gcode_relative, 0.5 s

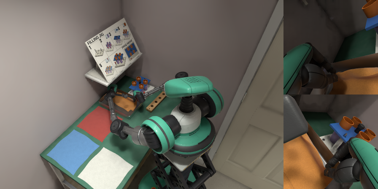R 564 -23 55, 25 2 -97, 79 -59 19, 0, tips 14 39 126, 16 52 126, 6 45 63, -10 43 56, -22 42 51. L 737 42 57, 36 -30 -88, -68 56 -47, 0, tips 14 -38 126, 16 -53 126, 6 -45 63, -10 -43 56, -22 -42 50. Base. Camera -395 659 1273, 56 -44 -70, -61 -79 1

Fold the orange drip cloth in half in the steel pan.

T1 G91 G1 X1.5 Y-4.3 Z-13.7
T2 G91 G1 X1.6 Y-4.1 Z-14.3
